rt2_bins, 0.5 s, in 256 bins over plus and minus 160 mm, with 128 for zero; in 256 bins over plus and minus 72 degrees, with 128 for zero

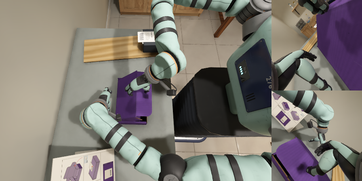R 437 4 1008, -3 4 -100, 99 16 -3, 46, tips 13 10 104, 18 69 105, 4 68 106. L 576 19 905, 0 0 -100, -4 100 0, 81, tips 12 11 103, 18 -90 104, 3 -90 105. Base. Camera 445 182 1533, 1 -33 -94, -100 -3 0

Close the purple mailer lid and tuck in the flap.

0 125 129 107 130 102 128 110 128 128 128 128 128 128 128 128 128 113 128 97 128 128 128 0 128 128 128 128 128 128 128 128 128 128 128 128
